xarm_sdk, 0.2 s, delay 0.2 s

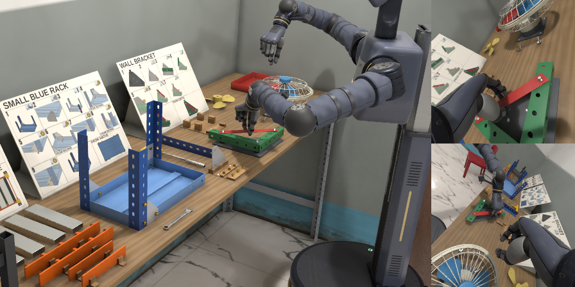R 411 -230 1053, 0 1 -100, 50 87 0, 7, tips 15 31 124, 15 63 125, 6 43 74, -10 40 66, -21 39 59. L 481 8 851, 3 -5 -100, -34 94 -6, 19, tips 14 -30 124, 24 -64 125, 6 -64 125, -10 -43 55, -22 -42 51. Base. Camera 464 2002 1638, 6 -92 -39, -99 -9 5
right.set_servo_cartesian([410.6, -229.8, 1053.0, 179.7, -0.3, 150.1])
right.set_gripper_position(65)
right.move_thumb(14.8, 30.8, 124.2)
right.move_index(15.5, 63.1, 125.5)
right.move_middle(5.9, 43.1, 74.5)
right.move_ring(-9.8, 40.2, 65.9)
right.move_little(-21.4, 38.9, 59.3)
left.set_servo_cartesian([481.4, 8.0, 850.8, -176.8, 0.5, -160.1])
left.set_gripper_position(170)
left.move_thumb(14.3, -29.6, 124.2)
left.move_index(23.9, -63.6, 125.3)
left.move_middle(6.3, -64.0, 124.9)
left.move_ring(-9.9, -42.7, 55.5)
left.move_little(-22.0, -42.1, 50.5)
base.move(0.0, 0.0, 0.0)

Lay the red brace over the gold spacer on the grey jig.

right.set_servo_cartesian([410.5, -229.9, 1053.0, 179.7, -0.3, 150.1])
right.move_thumb(14.9, 30.6, 124.2)
right.move_index(15.2, 62.5, 125.4)
right.move_middle(5.7, 43.2, 74.7)
right.move_ring(-9.9, 40.2, 65.4)
right.move_little(-21.2, 38.9, 59.4)
left.set_servo_cartesian([481.5, 7.9, 851.1, -176.8, 0.5, -160.2])
left.set_gripper_position(199)
left.move_thumb(14.3, -27.5, 124.2)
left.move_index(23.8, -66.3, 125.4)
left.move_middle(6.3, -66.7, 125.0)
left.move_ring(-10.0, -42.9, 55.2)
left.move_little(-21.5, -41.7, 50.9)
